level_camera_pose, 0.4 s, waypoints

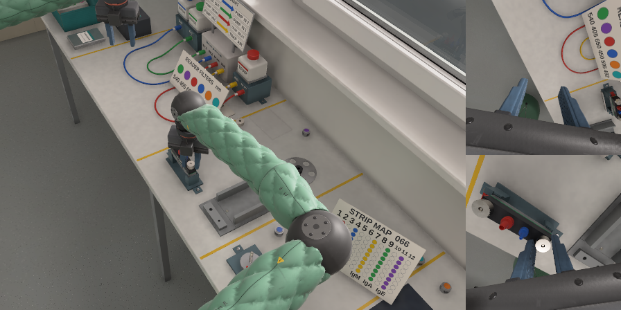R -79 986 863, 0 100 0, 98 0 -18, 26. L -293 792 1164, 0 100 0, 100 0 -7, 50. Camera 1072, 3 74 67, 100 -4 0
R480747466500600500598500482026 L427698541500600500600500493050

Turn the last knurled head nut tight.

R480747466500600501598500482000
